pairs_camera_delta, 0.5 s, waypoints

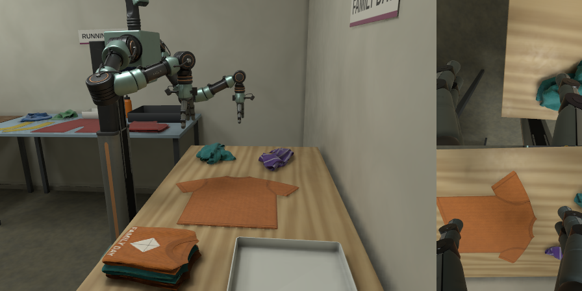R -124 -99 1362, 3 96 28, 11 -28 95, 126, tips 0 -75 146, 12 74 147, -12 74 147. L 125 -156 1949, 3 96 28, -11 28 -95, 126, tips 0 75 145, 12 -74 147, -12 -74 147. Base. Camera 565, -3 -96 -28

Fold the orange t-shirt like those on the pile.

R: position x=+1 y=+1 z=-2 rotation rx=+0.1 ry=+0.0 rz=+0.0 | L: position x=+0 y=+0 z=-2 rotation rx=+0.1 ry=+0.0 rz=+0.0 | base forward=+33 left=-143 turn_left=-0.4
